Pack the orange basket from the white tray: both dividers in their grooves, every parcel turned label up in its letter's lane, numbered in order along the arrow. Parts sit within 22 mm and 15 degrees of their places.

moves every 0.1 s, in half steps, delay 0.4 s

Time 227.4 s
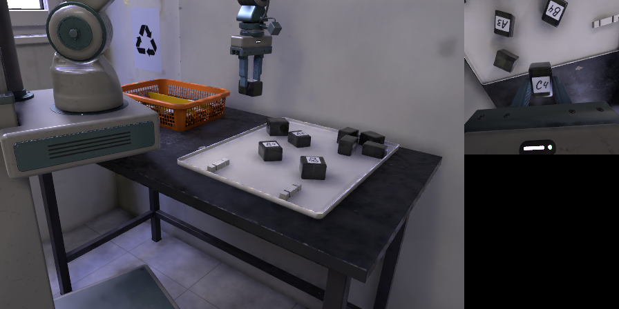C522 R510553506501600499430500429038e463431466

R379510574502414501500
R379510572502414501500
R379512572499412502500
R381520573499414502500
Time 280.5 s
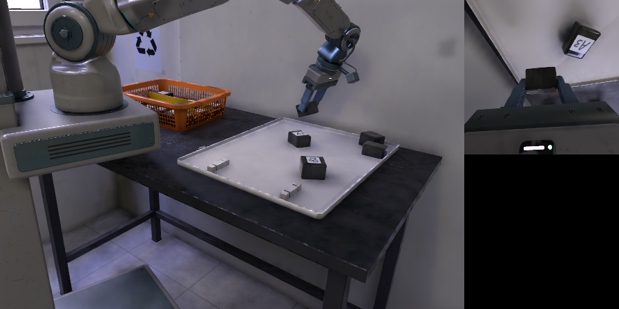C522 R555573520470590530429500430052e511487450

R500506500
hold
hold
R500502500481500483510
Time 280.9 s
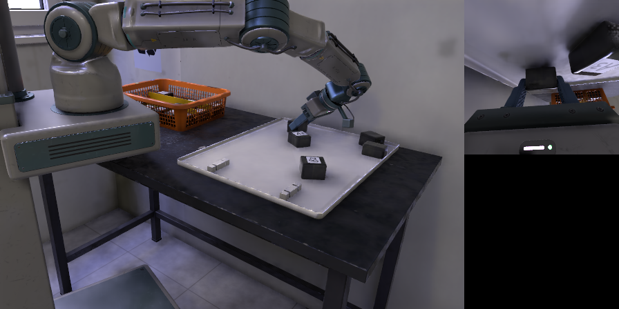C522 R551587522451571550429500430052e515510446

R499502502462500463500
R497502501443500446500e480364552
R497502501433498436500
R500500500426498432500
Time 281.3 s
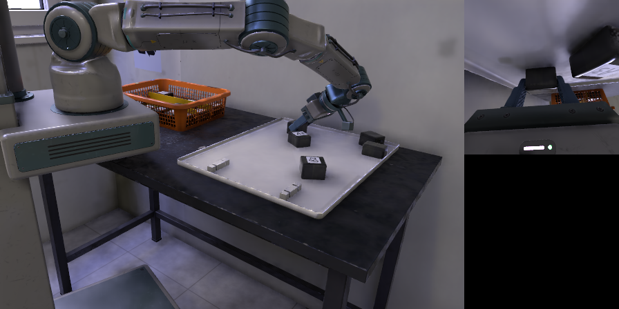C522 R551588522451571550428500430053e515511446

R499498502427500430500
R500496500429500431500e420426688
R500496500430500433500
R502498501433500436500
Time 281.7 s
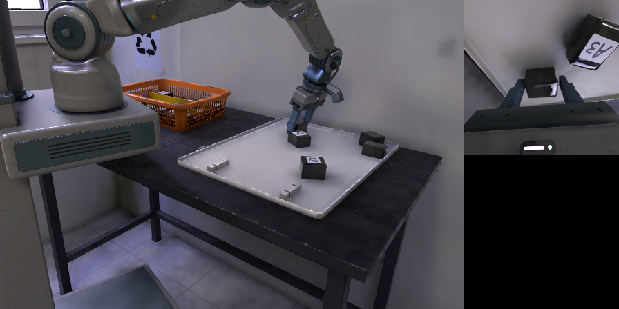C522 R551589522485598515429500430062e511487456

R501496503438500440500
R502496501459500460500
R502498501481500481500
hold
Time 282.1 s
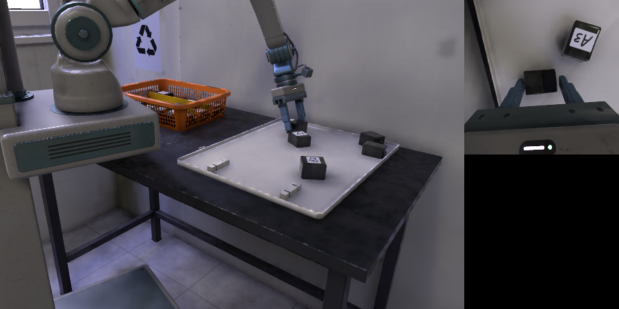C522 R551588523531589468428499430062e496471492

hold
hold
hold
R501500498500500500487
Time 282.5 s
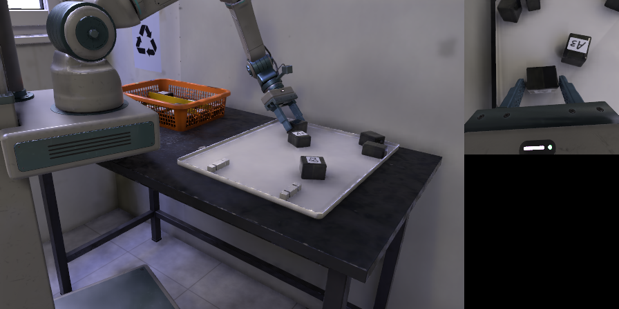C522 R552587523550570449428500430062e486477513

hold
hold
hold
R498494499509500510496
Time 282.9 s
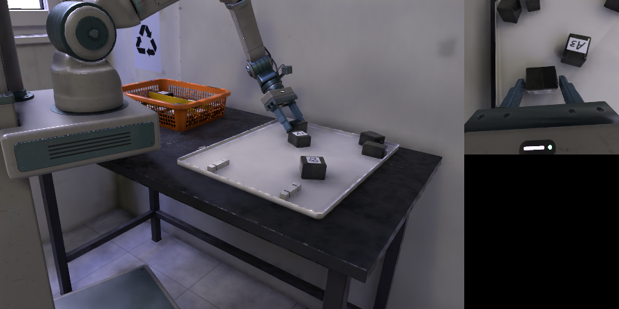C522 R552587523550570449428500430062e486477513

R498482499530500529500
R501474498551502549500
R503476497565502563500e564456340
R503486499573500570500e567488339
R502498501578500574500e574534335
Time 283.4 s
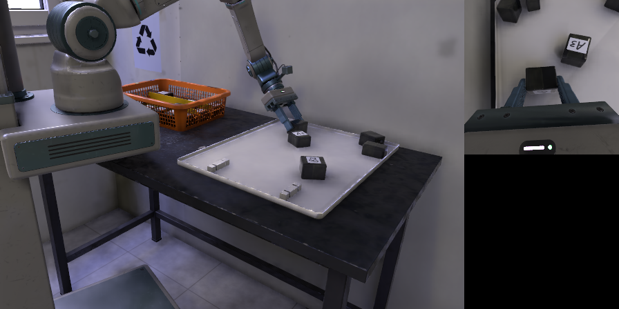C522 R551587523549572450429500430053e486476512

R501506503580500574500
R503512503580502574500
R504512501576502569500
R502512501560502553500
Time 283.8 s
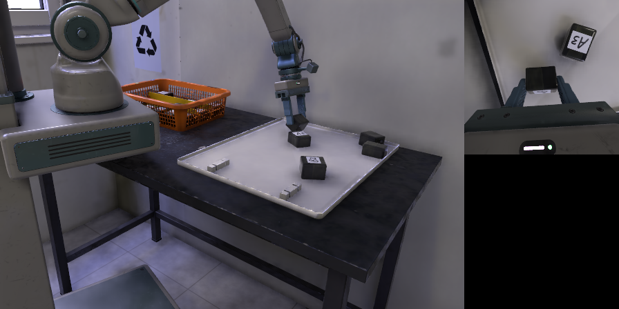C522 R551584522513598484428498430053e498468485

R501512498541500535500
R498506499519500517500
R498504499506500506500
hold
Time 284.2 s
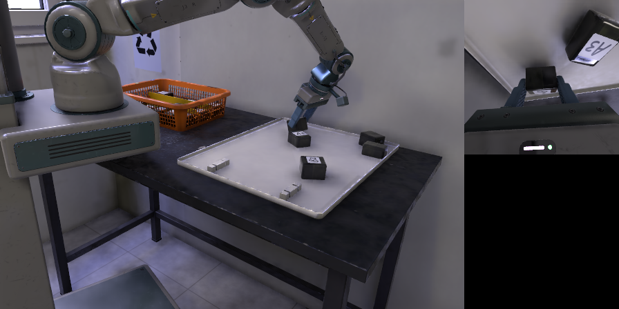C522 R551586523464586535429498430053e513491455

hold
R499502502484500486510
R499500502466500469500
R499500504447500452500
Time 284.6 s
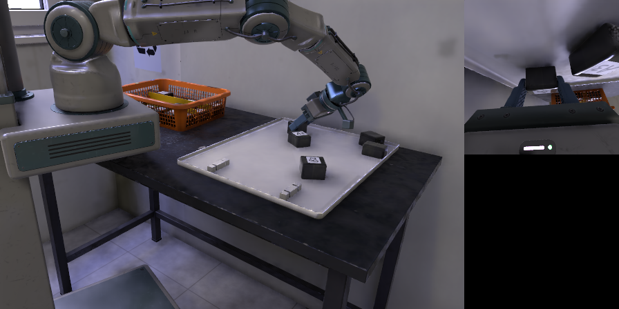C522 R551587522451571550429500430053e515505450

R499496502439498443500
R499494502440498441500
R500492500446500447500
R500494500467500467500
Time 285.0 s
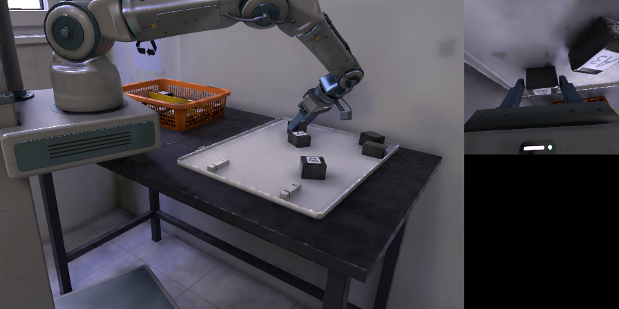C522 R551587523462584538429499430063e514497452

R502496501486500487500
hold
hold
R497460501500504500500
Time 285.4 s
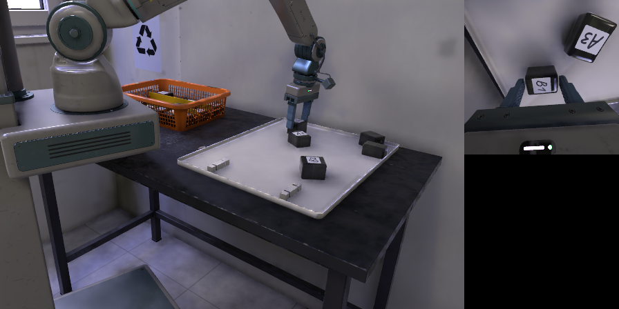C522 R551586523498600502429500430063e504474473

R500420500500514500500
R501408498500548500500
R499434497500584500500
R500472500500606500500
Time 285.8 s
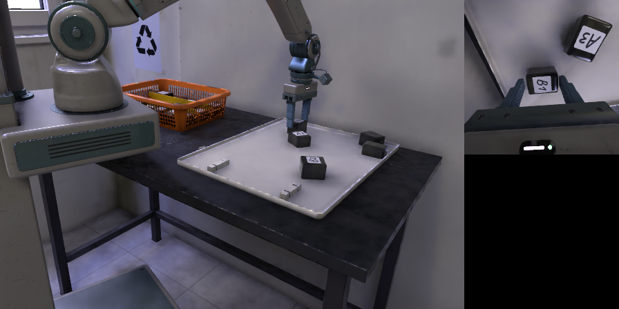C522 R551586523500600499428499430063e502471478

R500500500500612500500
R501520498499614502500
R501528498500612500500
R501528498500608500500
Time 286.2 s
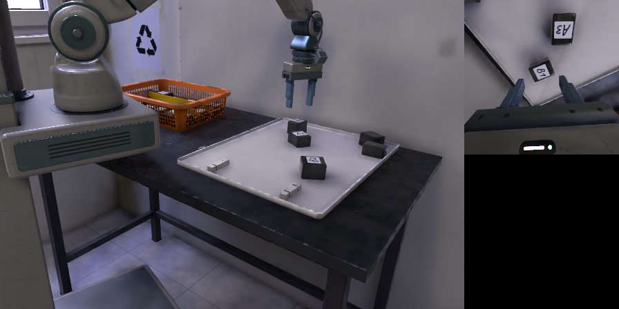C522 R551570523501600499406500465063e496462478

R499524497500596500500
R501514498500560500500
R500506500500524500500
hold
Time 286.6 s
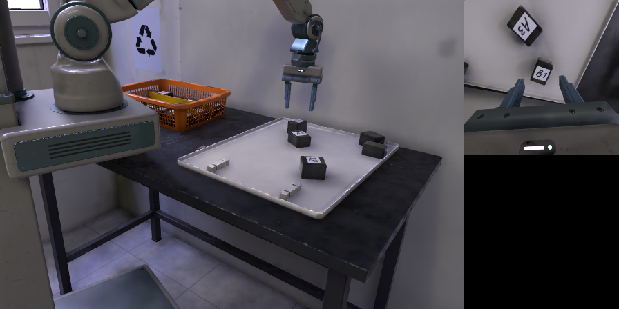C522 R551574523500600499409500542063e493461485

hold
R500500500500500500487
hold
hold
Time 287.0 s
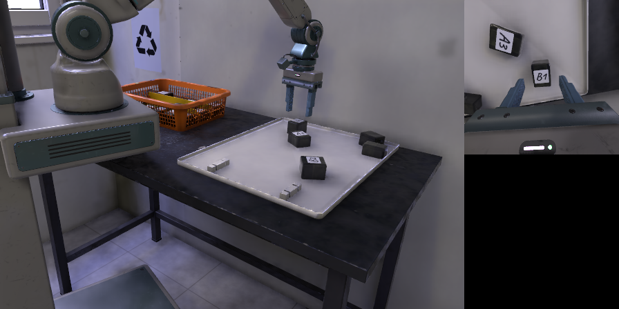C522 R551576522500600499431500572063e492463489

hold
R500504500
R500522500501498498500
R501542498501496498500
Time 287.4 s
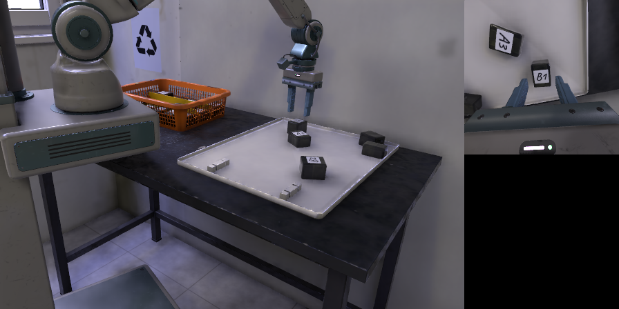C522 R551576522500600499431500572050e492463489

R501546498
R502536501
R502520501
R500508500
hold
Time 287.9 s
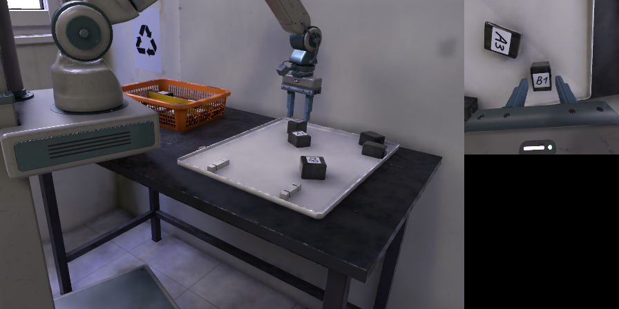C522 R551582522500600500429500571050e493465490

hold
R500500500500500500485
hold
hold
hold
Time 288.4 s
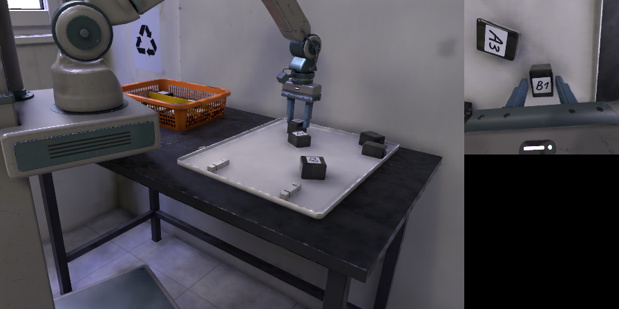C522 R552586522500600500429500571050e495468491

R498492499500500500495
R498456499
R500412500
R497378503500498500500
R487370508500490500500
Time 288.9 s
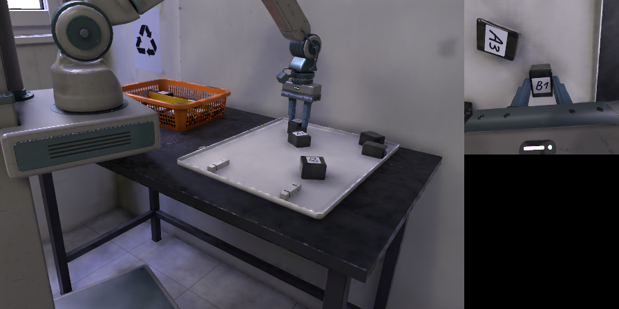C522 R552586522500600500429500571039e495468491

R457384521500468500500
R424410537500444500500
R396452550497424501500
R382486559497412501500
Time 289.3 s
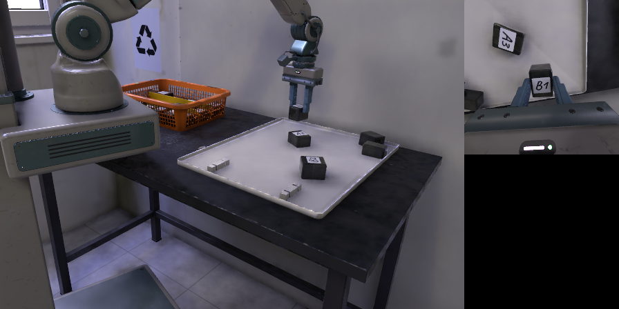C522 R551571522501600500429501570038e490459488

R375506560499406502500
R373506562502406501500
R373506562500406500500
R375508562500406500500
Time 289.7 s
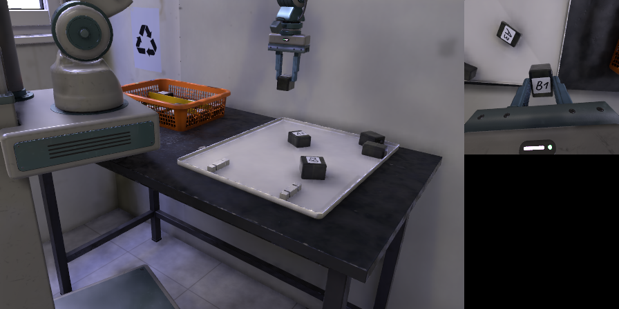C522 R538552529501600500409501542038e478446485

R376508563499406502500
R375506560499408502500
R375506562500408500500
R375508562500406500500
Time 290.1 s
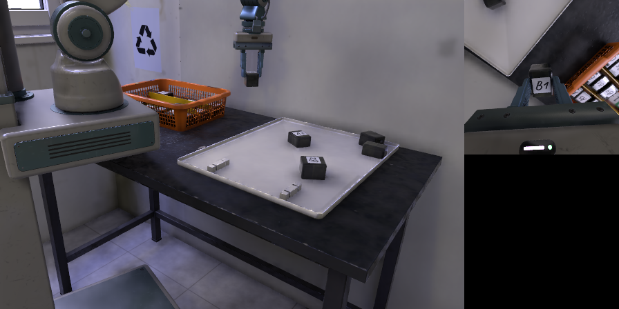C522 R512553541501600500403501477038e470440486

R375508560500406500500
R375508560500406500500
R375506562500408500500
R375508562499408502500
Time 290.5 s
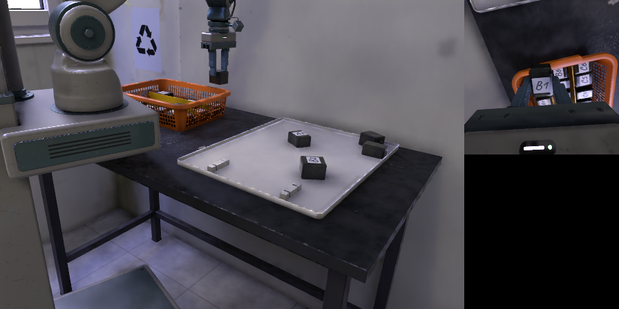C522 R486555554501600500438500421038e465439491

R375506560499406502500
R375510560502406501500
R378520559502410501500
R388536554500416500500
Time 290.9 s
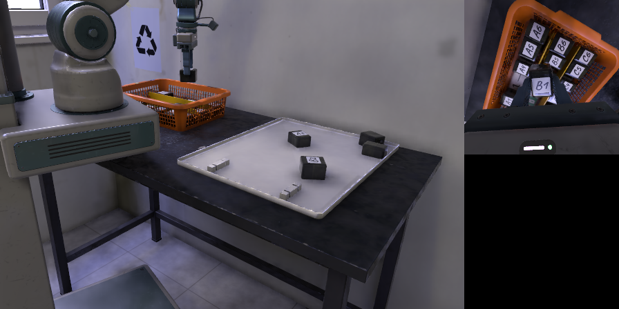C522 R461557566501600500501500400038e462442499

R421558538500440500500e493562568
R457570521500468500500
R485550507501488503500
hold
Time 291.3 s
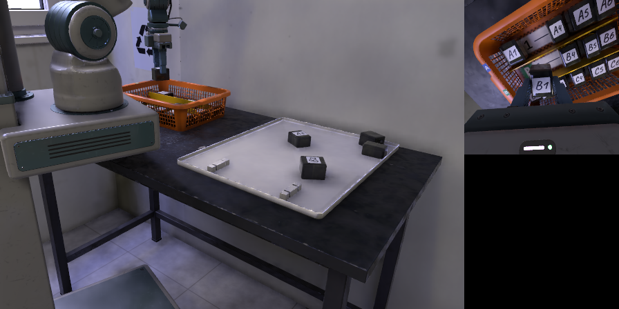C522 R435559578501600500562499421038e459449512

hold
hold
hold
hold
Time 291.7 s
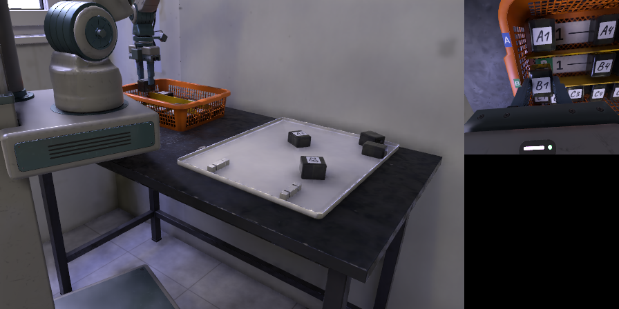C522 R424571584501600500582499443038e458460523

R501536496
R502568494499502497500
R504580495
R503560497
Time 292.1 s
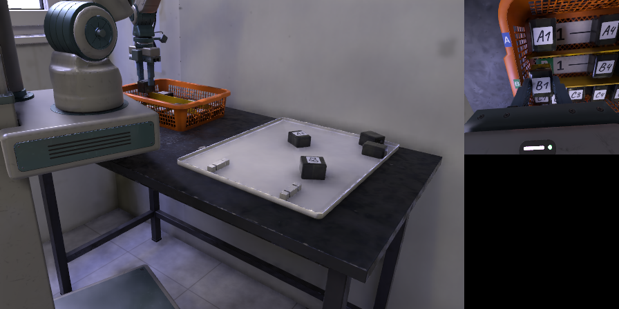C522 R424571584501600500582500443038e458460523

R503534497
R501512498
hold
hold
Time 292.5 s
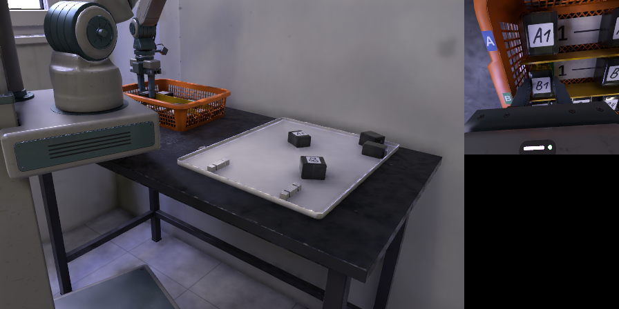C522 R424583583502600499582498442038e458465527

R500500500500498500510
R500500500500498500503
R500494500500500500500
R500456500
R503414497500504500500
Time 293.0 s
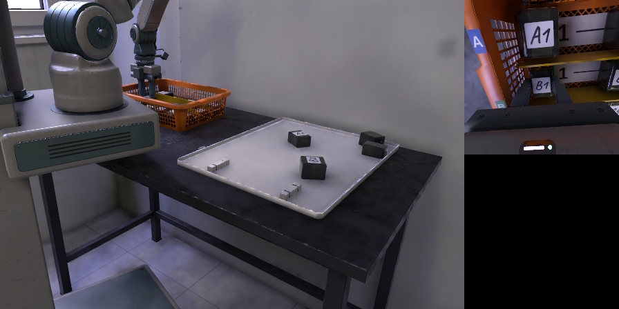C522 R425586583501600500582499442038e458467529

R514384484500514500500
R531384464500530500500
R558418436500554500500
R580460411500576500500
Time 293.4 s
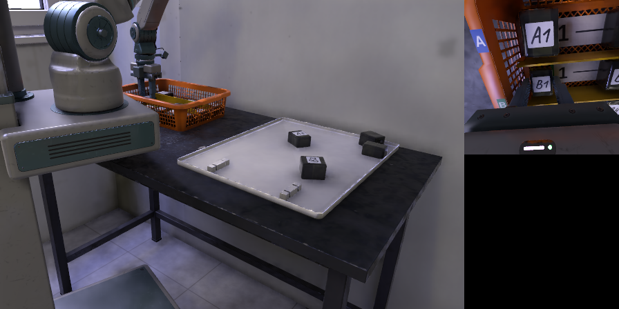C522 R425583583501600500582499443041e458466528

R592492399500588500500
R595504398500590500500
R596508396499590502500
R596510396499592502500
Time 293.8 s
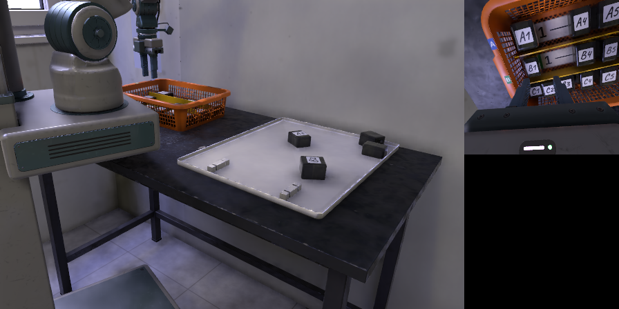C522 R431562576502600500568499427041e459450513

R596510396500592500500
R593510397498590499500
R593508397498590499500
R596508396500590500500
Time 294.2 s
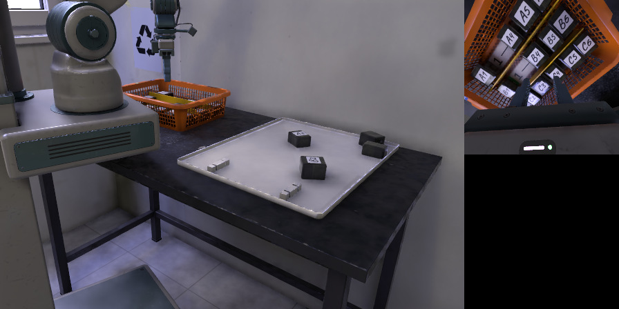C522 R450561555501600500512500401041e459439496

R596508396500590500500
R594510395498590499500
R595510398498590499500
R593510397500590500500
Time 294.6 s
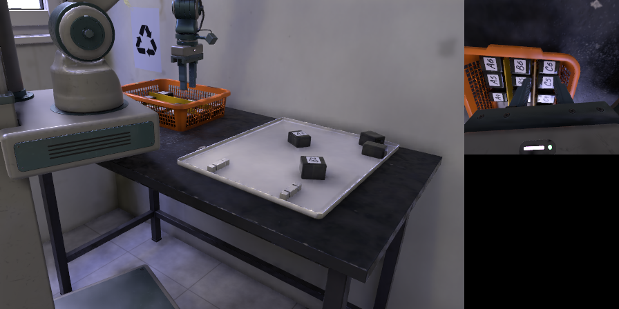C522 R469563534500600500449500414041e459434484

R594508395500590500500
R596508396498590499500
R595510398498590499500
R593510397500590500500
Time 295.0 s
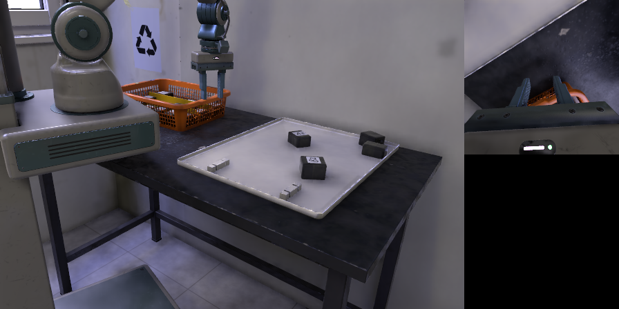C522 R489565513500600500408500462041e461432476

R594510395500590500500
R594508395498590499500
R595510398498590499500
R593510397499590497500
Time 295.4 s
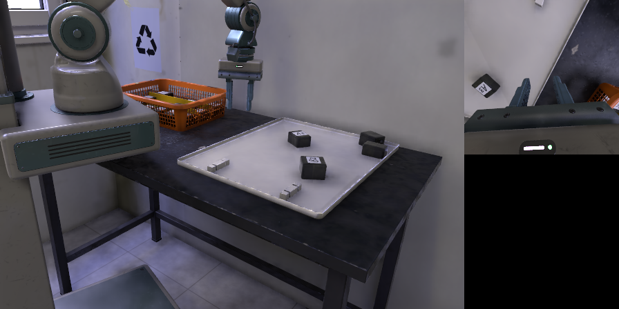C522 R508567492500600500403500525041e468434469

R594512395501590498500
R590514400500586500500
R573528419500570500500
R551540444498550499500
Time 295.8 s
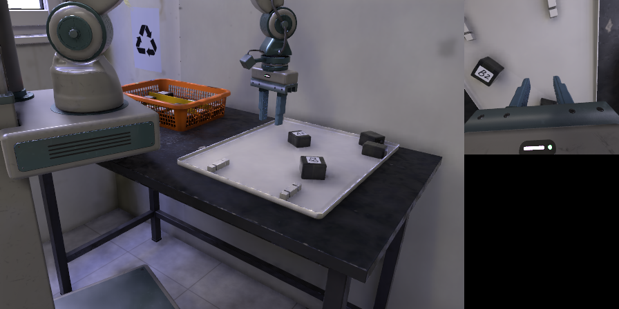C522 R527569471499600500438500578041e477439463

R527530471498526499500
hold
R500500500501500498500
hold
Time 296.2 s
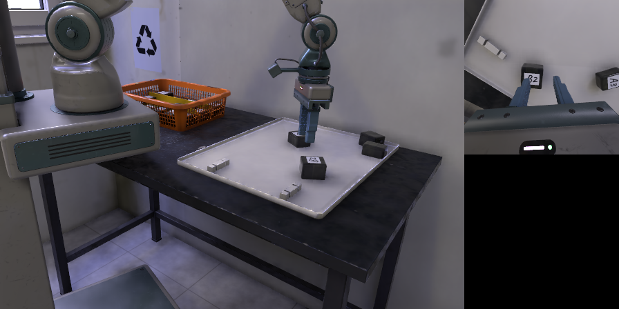C522 R545572451499600500492500600041e487448458

hold
R499500502500500500522
hold
hold
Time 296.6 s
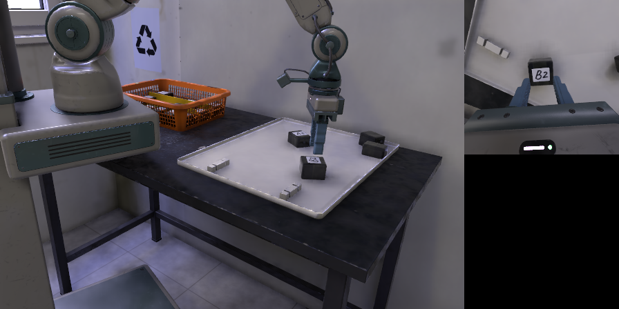C522 R549576448500600500504500600041e491452458

hold
R500504500
R498524499
R496544499
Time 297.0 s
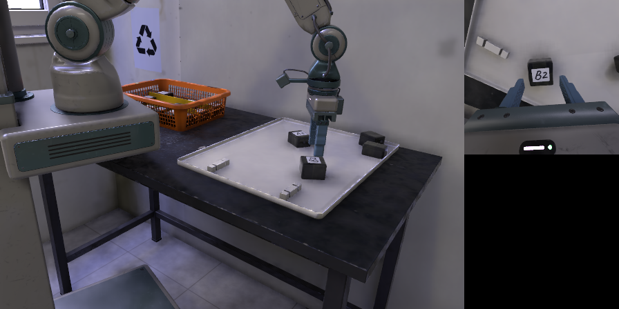C522 R549576448500600500504500600063e491452458

R496550499
R498540499
R500522500
hold
hold
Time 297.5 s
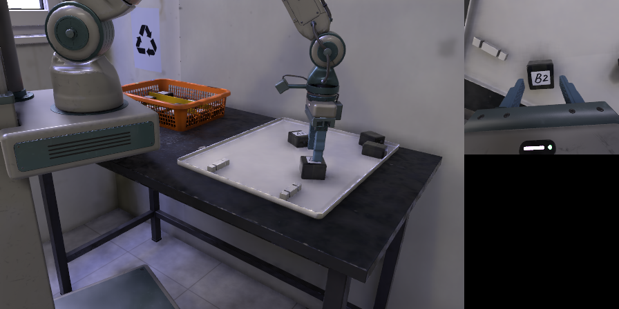C522 R548581448500600500504500600063e493455457

hold
R500498500500500500485
hold
hold
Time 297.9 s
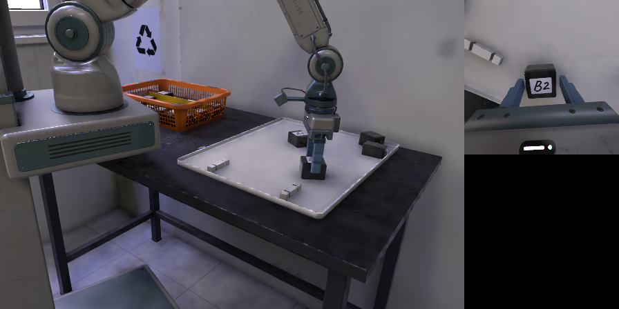C522 R548586448500600500504500600063e496458457

hold
R497478503500498500495
R492438510500492500500
R475414529498472499500
R447418560498444499500
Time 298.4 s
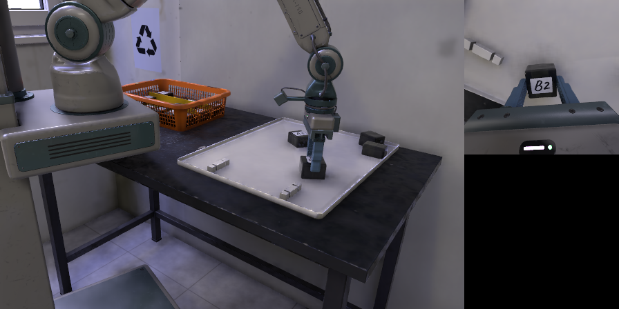C522 R548586448500600500504500600053e496458457

R425442586499420502500
R416464600499406502500
R413480605499402502500
R410486606500400500500
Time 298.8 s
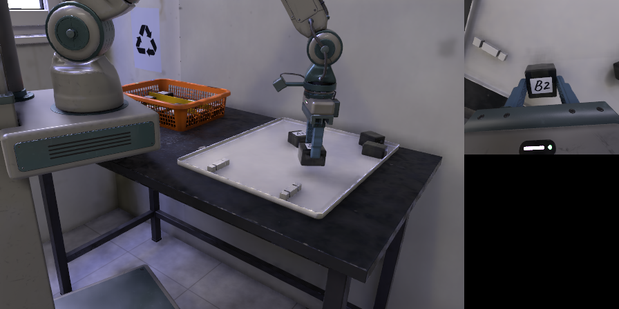C522 R546576450501600500496500600053e490450458

R410484606500400500500
R411482604499402502500
R413484605499402502500
R413484605501402503500
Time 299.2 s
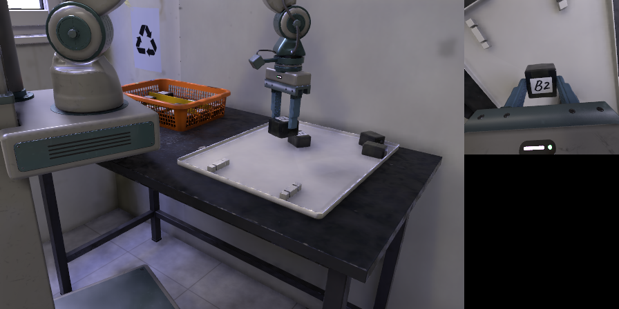C522 R530568469500600499439501579053e477439462

R411484604502402501500
R411484604500402500500
R410484606500402500500
R413484605499402502500
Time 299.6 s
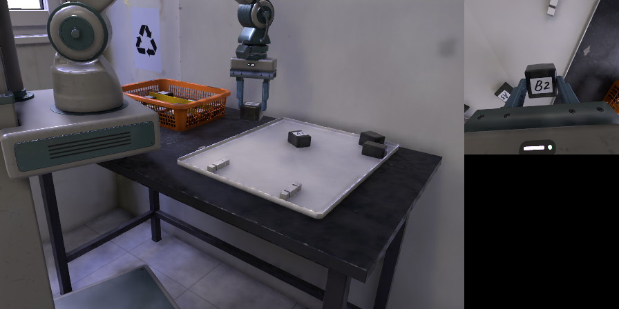C522 R511564490501600499402501520053e467434467

R413484605499402502500
R411484604499402502500
R410484606502402501500
R411484604502400501500
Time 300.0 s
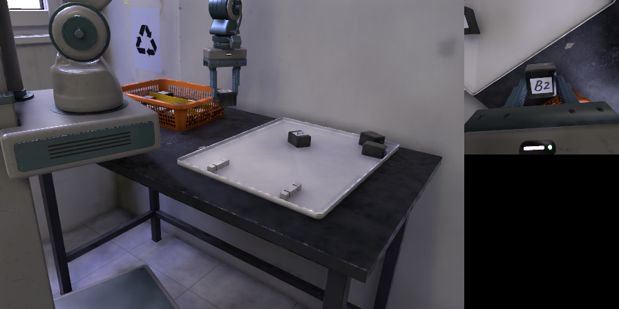C522 R493561512501600499412501452053e460431472

R413482605500400500500
R413484605499402502500
R411484604499402502500
R411486604502402501500
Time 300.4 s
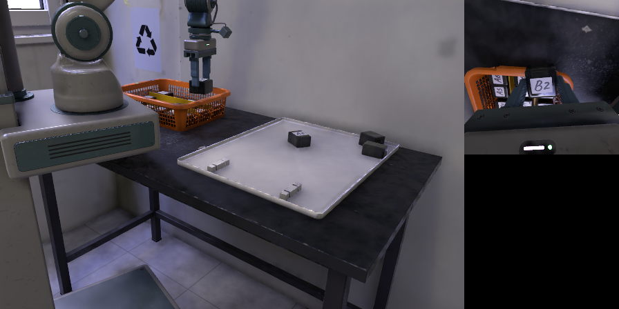C522 R475558533501600499464500407053e459432479

R417508598502408501500
R428546585500420500500
R449580561500442500500
R472594533502470501500
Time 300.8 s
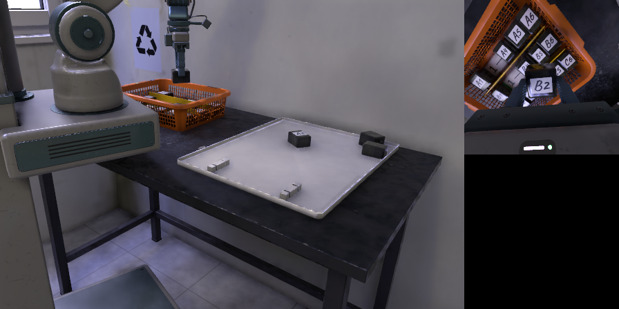C522 R457555554501600499534499406053e461437490

R490574509502490501500
R501538498
R503510499500500500500
hold
